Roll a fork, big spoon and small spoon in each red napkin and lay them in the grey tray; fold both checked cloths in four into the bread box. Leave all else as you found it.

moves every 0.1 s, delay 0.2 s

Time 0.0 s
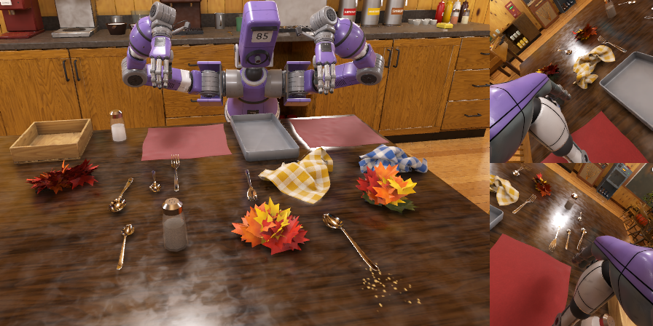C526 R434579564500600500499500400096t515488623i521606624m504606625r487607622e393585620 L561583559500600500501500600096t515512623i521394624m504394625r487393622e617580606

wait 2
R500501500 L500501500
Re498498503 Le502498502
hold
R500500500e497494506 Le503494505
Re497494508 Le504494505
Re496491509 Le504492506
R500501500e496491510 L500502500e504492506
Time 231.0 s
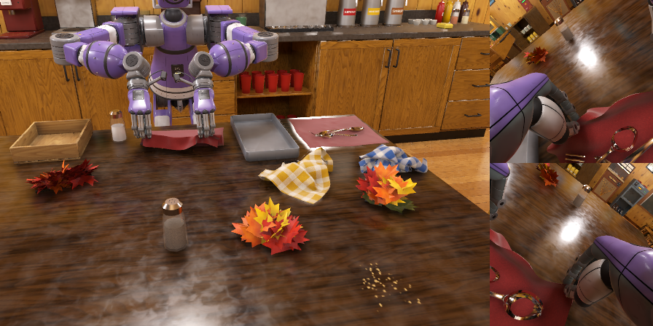C526 R422613527501600495517495402000t515544622i522556625m504554624r487552622e348557584 L465614531501600496483504598000t516456622i521442625m504443624r488446622e518560607

hold
hold
hold
hold
hold
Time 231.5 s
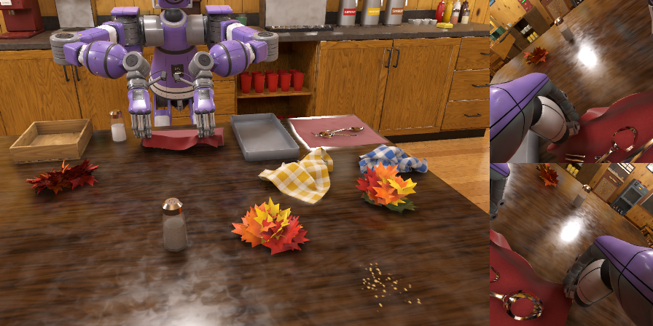C526 R422613527501600495517495402000t515544622i522556625m504554624r487552622e348557584 L465614531501600496483504598000t516456622i521442625m504443624r488446622e518560607

hold
hold
hold
hold
hold
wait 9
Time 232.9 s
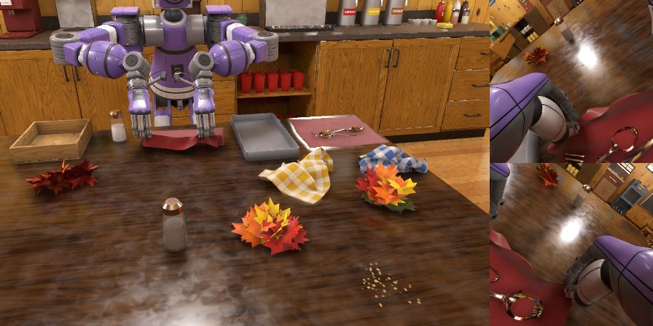C526 R422613527501600495517495402000t515544622i522556625m504554624r487552622e348557584 L465614531501600496483504598000t516456622i521442625m504443624r488446622e518560607

hold
hold
hold
hold
hold
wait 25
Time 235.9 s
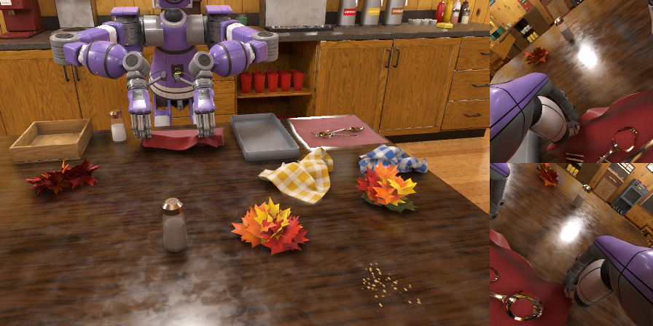C526 R422613527501600495517495402000t515544622i522556625m504554624r487552622e348557584 L465614531501600496483504598000t516456622i521442625m504443624r488446622e518560607

hold
hold
hold
hold
hold
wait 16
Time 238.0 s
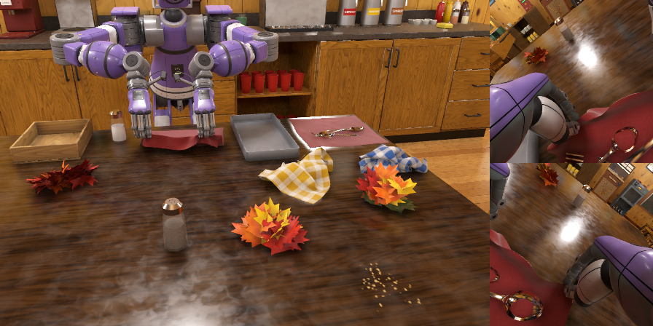C526 R422613527501600495517495402000t515544622i522556625m504554624r487552622e348557584 L465614531501600496483504598000t516456622i521442625m504443624r488446622e518560607

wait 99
R500500501 L500500502
R499500503 L499499503
R499499506 L499499506499500500500e502496501
R499499508 L499498508
R498499510 L499498511
R498500511 L498498512
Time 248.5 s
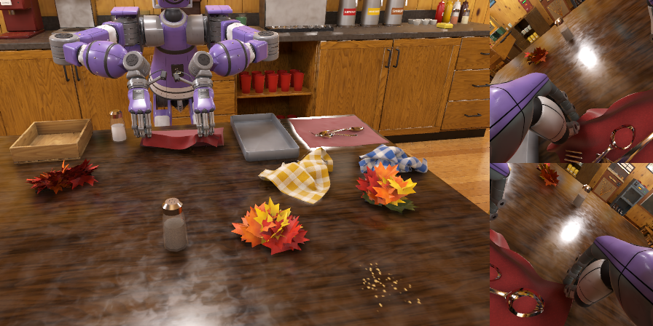C526 R422612528501600495517495402000t515544622i522556625m504554624r487552622e347557584 L464614533501600495483505598000t516456622i521442625m504443624r488446622e519559607

R497500511 L497499513m500505498
R498501512 L497501512
R498503512e495498502 L498503512
R498504511 L498504512
R498505511 L498505511
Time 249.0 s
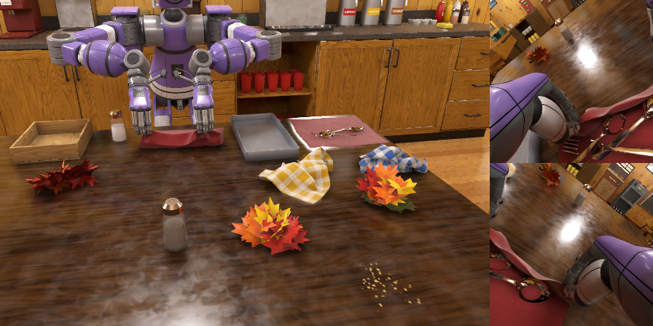C526 R421612534501600495517495402000t515544622i522556625m504554624r487552622e344558585 L464613539501600494483506598000t516456622i521442625m504443625r488446622e521559609

R498507511 L498506510
R498508510 L498507510
R498508510 L498508510
R498508509 L499507509
R499507507 L499506507e502500502
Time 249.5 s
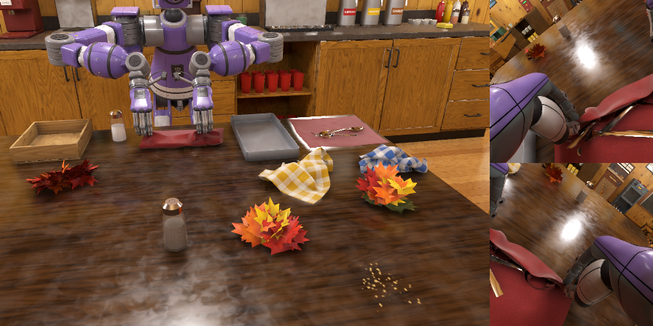C526 R420616540501600495517495402000t515544622i522556625m504554624r487552622e342559586 L462616545501600495483505598000t516457622i521442625m504443625r488446622e523561610

R499505505 L499505505
R500503503 L499503503
R500502501
hold
R500500500
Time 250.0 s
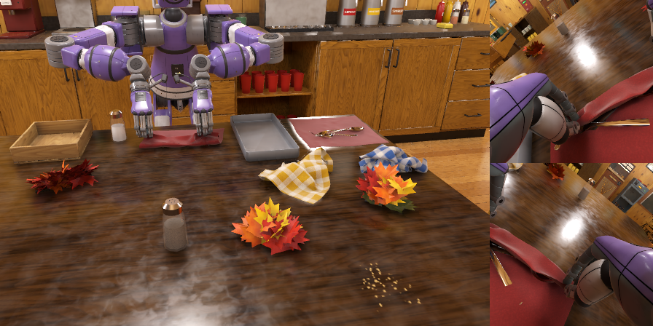C526 R419619543501600495517495402000t515544622i522556625m504554624r487552622e341560587 L462619548501600495483505598000t516456622i521442625m504443625r488446622e524562611

hold
hold
hold
hold
hold
hold
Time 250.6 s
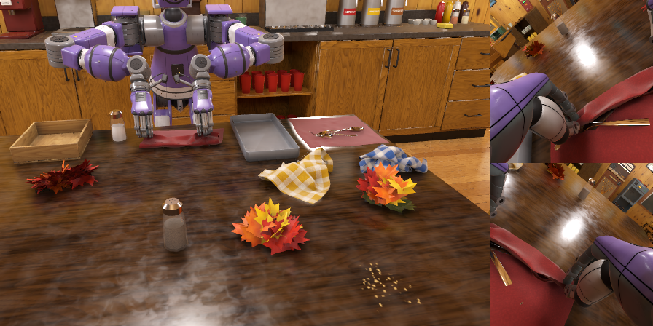C526 R419619543501600495517495402000t515544622i522556625m504554624r487552622e341560587 L462619548501600495483505598000t516456622i521442625m504443625r488446622e524562611

hold
hold
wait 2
R500501501 L500502501
R500503501 L500503501
R500505502 L500505502
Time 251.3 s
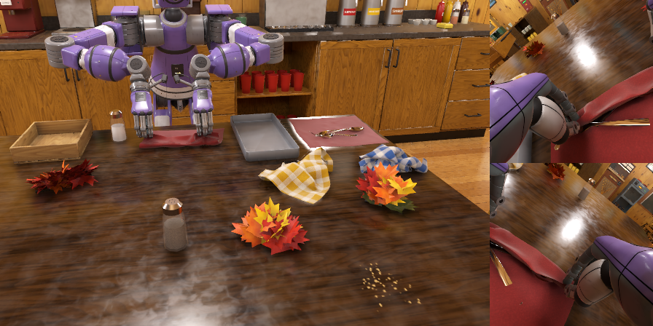C526 R419619543501600495517495402000t515544622i522556625m504554624r487552622e341560587 L462619548501600495483505598000t516456622i521442625m504443625r488446622e524562611

R499506502 L499506503
R499505502 L499505503
R500504501 L500503502
R500502501 L500502501
L500501500
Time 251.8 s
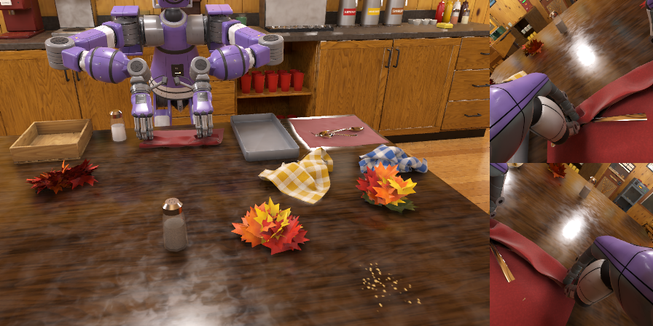C526 R419621544501600495517495402000t515544622i522556625m504554624r487552622e341561588 L462621549501600495483505598000t516456622i521442625m504443625r488446622e524563611

R500500500
hold
hold
hold
hold
